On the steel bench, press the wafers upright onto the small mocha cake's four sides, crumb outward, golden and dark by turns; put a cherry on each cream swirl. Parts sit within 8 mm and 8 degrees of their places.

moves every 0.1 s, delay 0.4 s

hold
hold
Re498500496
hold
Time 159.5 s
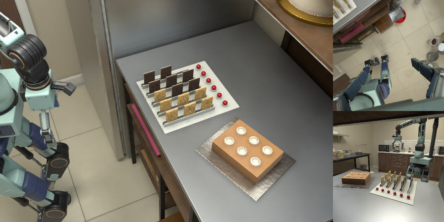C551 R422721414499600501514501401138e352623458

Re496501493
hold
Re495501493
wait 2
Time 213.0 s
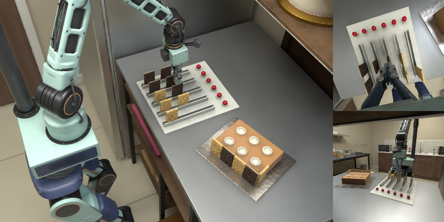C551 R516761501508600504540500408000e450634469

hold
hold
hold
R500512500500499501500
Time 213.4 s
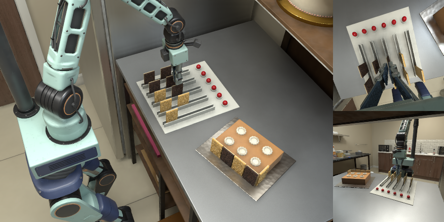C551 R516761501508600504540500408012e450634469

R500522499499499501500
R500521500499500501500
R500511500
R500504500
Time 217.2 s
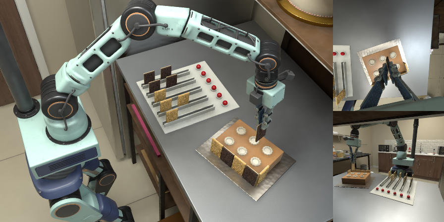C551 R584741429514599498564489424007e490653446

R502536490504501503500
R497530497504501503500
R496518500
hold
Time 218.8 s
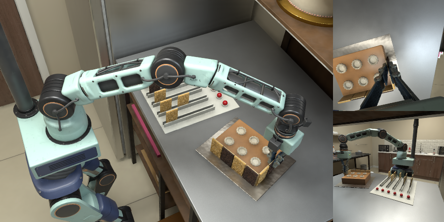C551 R594767412505600506568501426007e507678430

R499501501
R499501501501499501510
R499501501
R499501501500500501500
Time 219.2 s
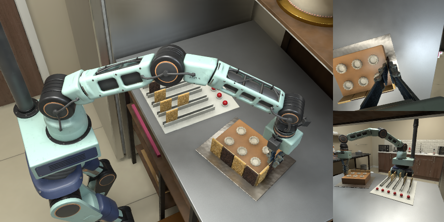C551 R594767412506600505568500426007e507677431

hold
R501499500
R501495499
R501490499
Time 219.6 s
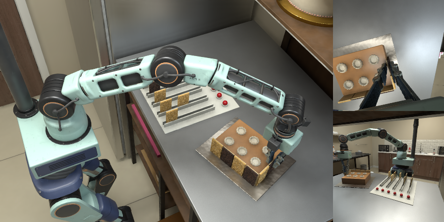C551 R593767413505600506568501427017e507678431

R500486499
R498484501500500500504
R491485509500501499500
R482487520500502499500
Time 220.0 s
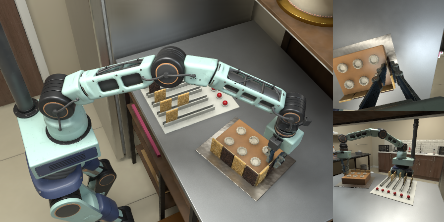C551 R594766412505600506568501427017e507678431

R472490530501503499500
R466493536501504499500
R461496540500505499500
R458498544500506500500
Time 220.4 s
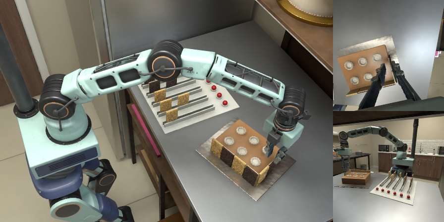C551 R591760415506600506567500426021e505673432

R456500546501506500500e465469527
R456501545501506499500
R455502546501506499500
R456503545501506500500
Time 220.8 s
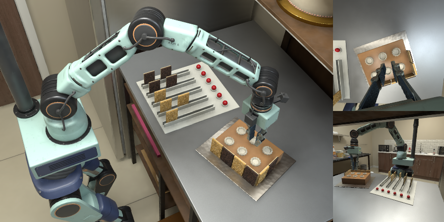C551 R576757431509599506562499422021e493655443

R456504546502506500500
R456504547502506499500
R456503546501506499500
R457504545501506500500
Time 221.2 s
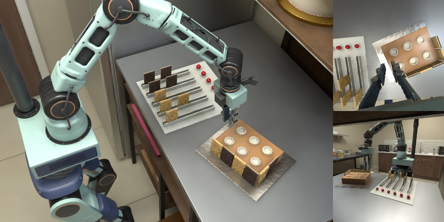C551 R557757451512599506555499416021e477642453

R461504541502505500500
R463504539502504500500
R470503532501503500500
R477503524501503500500
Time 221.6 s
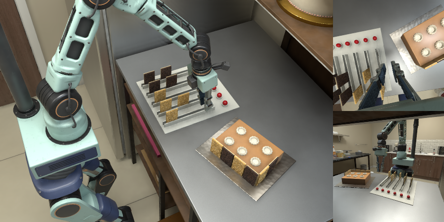C551 R538759470514599506547499412021e462634458

R487502513
hold
hold
hold
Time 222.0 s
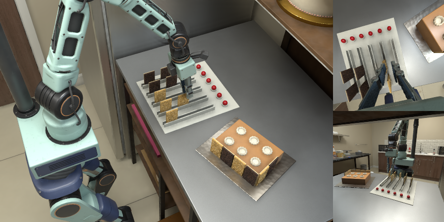C551 R524760484516599507542499409021e452631461

R500511501e506505510
R501521501499500501500e512509515
R501520501
R501511500
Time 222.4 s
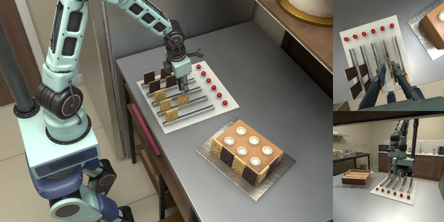C551 R521761488516599507540500408021e450631462

hold
hold
hold
R500500500500500500487
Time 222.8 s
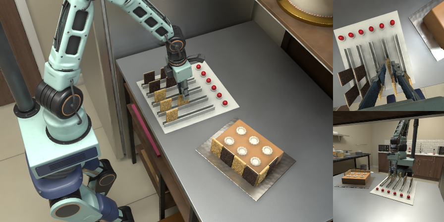C551 R521768488515599506540500408021e453634466

hold
hold
hold
hold
hold
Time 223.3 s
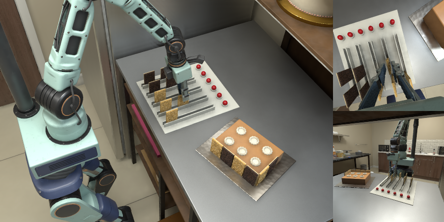C551 R521768488515599506540500408021e454634466

R500494500
R500488500
R500483500
R502482499
R512482491500498500500
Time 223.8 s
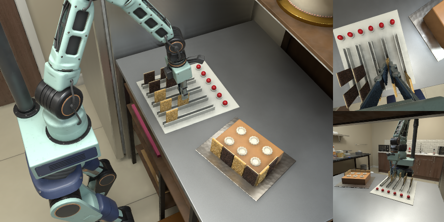C551 R521768488515599506540500408007e454634466

R524482482499497499500
R534482474498495498500
R541483469498494497500
R547484464498493497500
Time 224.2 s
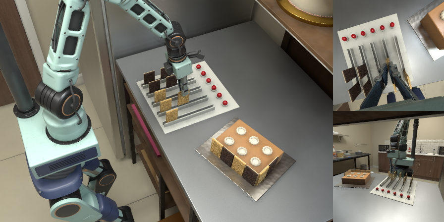C551 R521762488515599506540500408007e451632464

R549486462497492496500
R549488463497492496500
R549489463497492496500
R550490462496492496500e528514494
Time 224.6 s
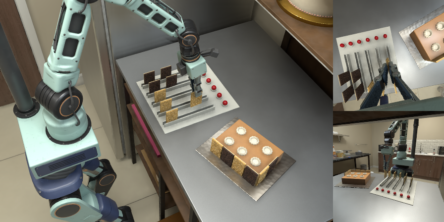C551 R532755480516598506546498411007e454632460

R550491461496492496500e530516493
R550493461497492496500e532518489
R550495461498492497500
R550498460498493498500
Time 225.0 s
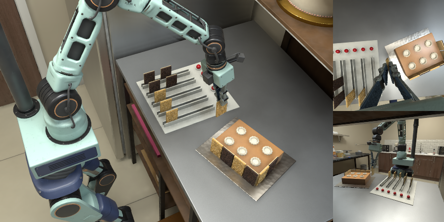C551 R556748462521598505557492418007e466636456

R549501461498494498500
R547505461499495499500
R543509463500496500500
R536515467502498501500
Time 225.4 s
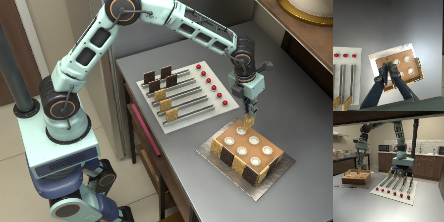C551 R578745445524597503566486426007e480644451

R528520473503500502500
R518527479504502504500
R509531487504503505500
R501530493504504505500
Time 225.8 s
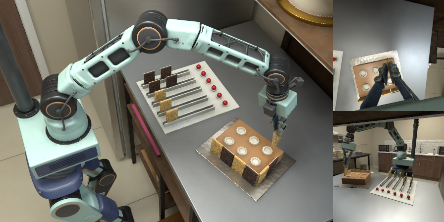C551 R598747428523597504572485432007e497660441

R497526497504504505500
R497515499503503503500
hold
hold
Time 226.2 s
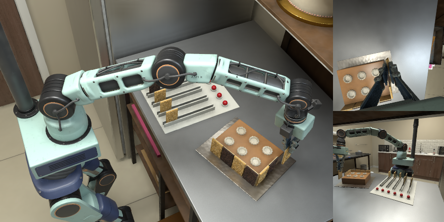C551 R606758419517598509571494430007e508681430

hold
hold
R497502504499500500500
R494503507499500501500
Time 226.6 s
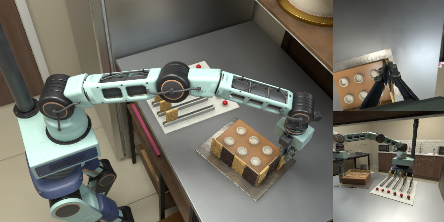C551 R605766418512598512568501427007e511689427

R493502508499500501500
R494502506
R496501504
hold
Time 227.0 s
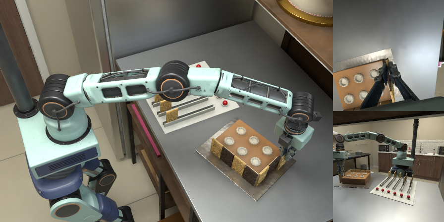C551 R605766419512599512568500427007e510687428

hold
R499501501
R500500500500500501510
hold
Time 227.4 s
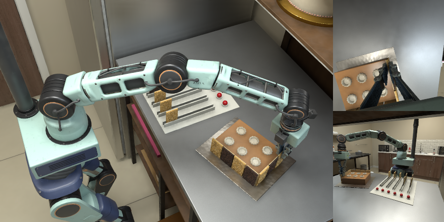C551 R603767421512599511568500426007e509683431

hold
hold
R500500500
R500496500
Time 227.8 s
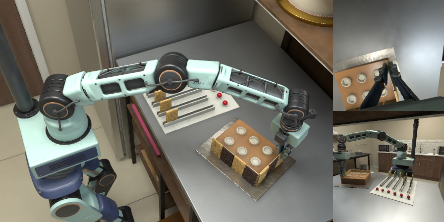C551 R603767421512599511568500427009e509684431

R500490500
R501485500
R499484501500500500504
R491485509
R481487519500501501500
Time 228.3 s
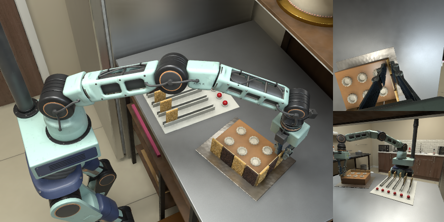C551 R603766421511599511568500426017e509684431

R473489529499503502500e482462528
R467493533498503503500e479463532
R462495540498504504500
R458497542498504505500
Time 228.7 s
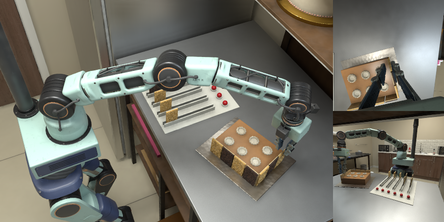C551 R602761421511599511568500426020e508679432

R456499544498504505500
R456500545498505505500
R455501546498505505500
R456502545497505506500
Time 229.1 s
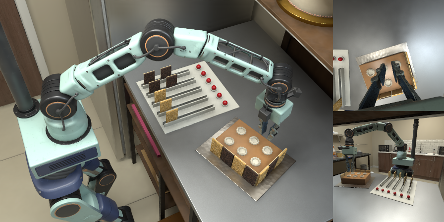C551 R588756436509599508564501423022e498662444

R456503546497505506500
R456503546497505505500e476490526
R455503546497505505500e476492525
R455503546498505505500e477493522
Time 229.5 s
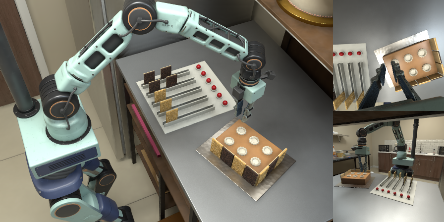C551 R568756456503600505559502419022e486651456

R456504545498505505500
R456504545497505505500
R456504545497504505500
R457504543498504504500
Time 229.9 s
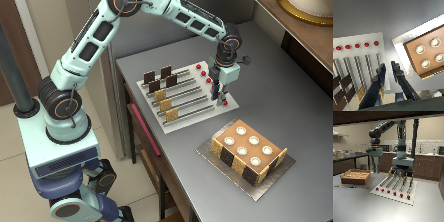C551 R549757475496600500552502415022e475646467

R459504540498504504500
R464503537498503503500
R471503531499502503500
R477503523499502502500
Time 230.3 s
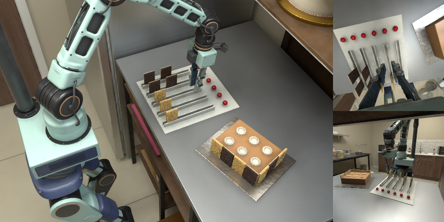C551 R530759495490599496546501411022e465644475

R488502512
hold
R500500500
hold
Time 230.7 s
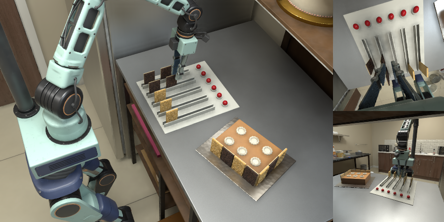C551 R514760510485599493541500409022e459644481

R500500500500500501478
hold
hold
hold
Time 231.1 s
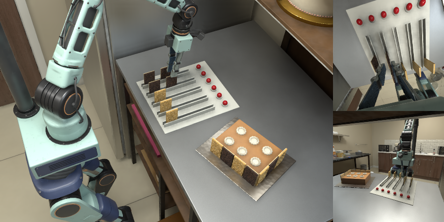C551 R511761513485599493540499409022e458644482

hold
hold
R500500500500500500522
hold
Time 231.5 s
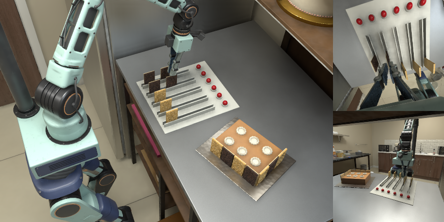C551 R511761513484598493540500409002e458644482

hold
hold
hold
hold
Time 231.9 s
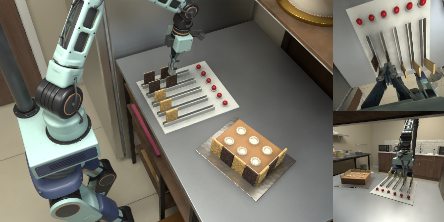C551 R511761513484598493540500409000e458644482

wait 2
R500511499
R500520499500500501500
R500519499
R500510500
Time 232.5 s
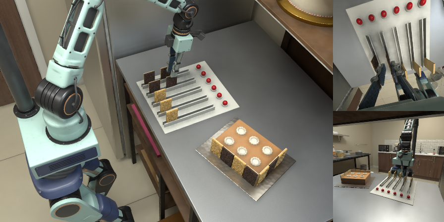C551 R511761513484598493540500409022e458644482

R499504500
hold
hold
R500500500500500500486
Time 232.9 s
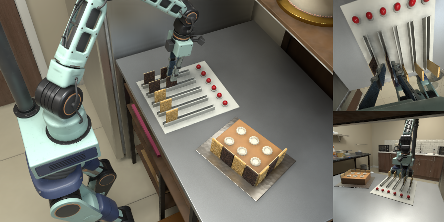C551 R511767513483598492540500408022e460647484

hold
hold
hold
hold
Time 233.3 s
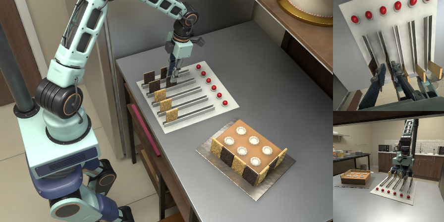C551 R511768513483598493540500408022e461647484

hold
R500494500
R500488500e494496499
R500483500
R501483499
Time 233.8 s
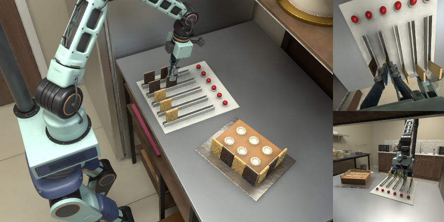C551 R511768513483598493540500408007e461647485

R510484494500495500500
R521487488501490499500
R532491482502485498500
R539494477503481498500
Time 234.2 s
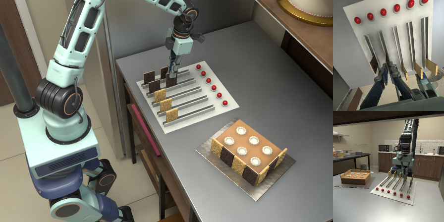C551 R511763513483598493540500408007e459645484

R544496473503478498500
R549498470503475497500
R551499468502473497500
R552500466502472497500
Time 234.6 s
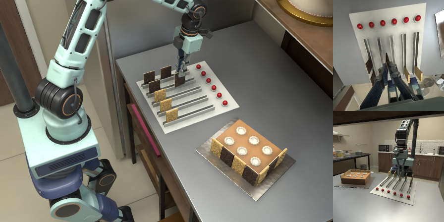C551 R521758508486599492555501417007e461644480

R552501465501470496500
R551502464501469496500
R551503463500468496500e526515483
R551504461499469497500e526517483
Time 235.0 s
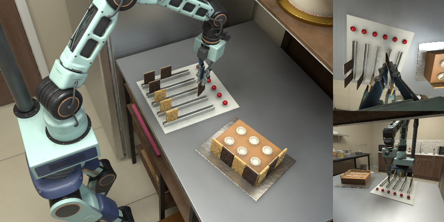C551 R542757494492599492582502443007e472647475

R548504461499470497500e526518480
R546505458498470497500
R543506456497472498500
R542506455497474498500
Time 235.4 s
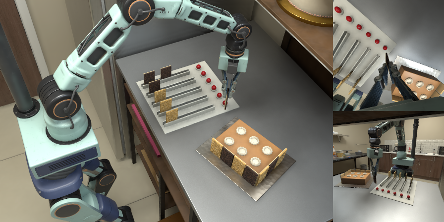C551 R564758479500600492599499486007e484653467

R540507455497475498500
R536507457496478499500
R532507459496480499500
R528508464497483499500
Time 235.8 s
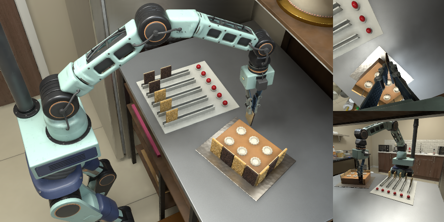C551 R584760460506599491596497529007e496663457

R523507469497486499500
R517507477498490499500
R509504487498495499500
R503501495499498499500
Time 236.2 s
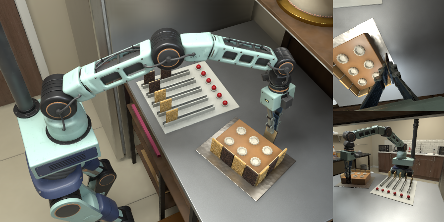C551 R599763442510599489582499558007e506676446

hold
R500500501500500500500
hold
hold
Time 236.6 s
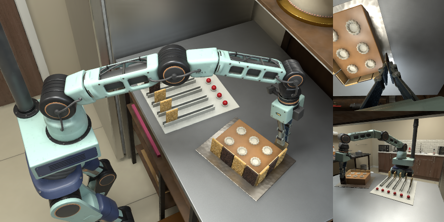C551 R605766433512599487574500568007e510685440

hold
R497502497500500501500
R494504494500500502500
R493504492
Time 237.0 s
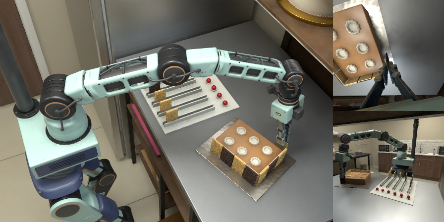C551 R605766434512598487573500568007e510685441

R494502494
R496501496
hold
hold
R499500499
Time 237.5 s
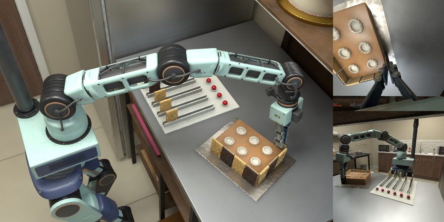C551 R604767432510599487573501568007e510684440

R500500500499500501510
hold
hold
hold
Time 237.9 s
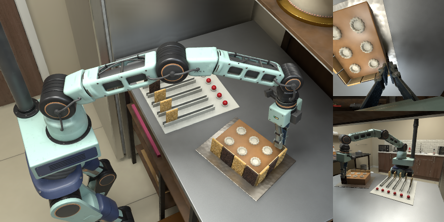C551 R603767431511599488573501568007e509682439

hold
R500496501
R501490501
R501485501
